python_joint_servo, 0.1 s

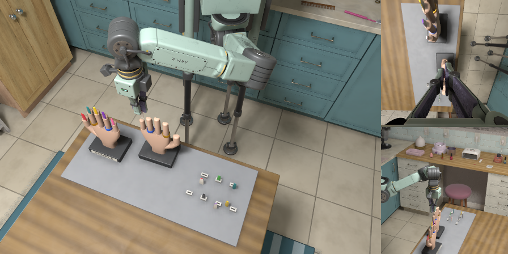R joints -8 113 67 87 66 112 25, 597 -311 235, 1 0 -100, -92 39 -1, 2. Torso joints 618. Camera 1144 -201 919, -57 4 -82, 6 100 1
arm.servo_j([-0.146, 1.976, 1.169, 1.518, 1.160, 1.961, 0.436])
arm.gripper.move(0.002)
torso.move(0.618)

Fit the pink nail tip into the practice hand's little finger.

arm.servo_j([-0.153, 1.962, 1.173, 1.552, 1.157, 1.945, 0.413])
arm.gripper.move(0.000)
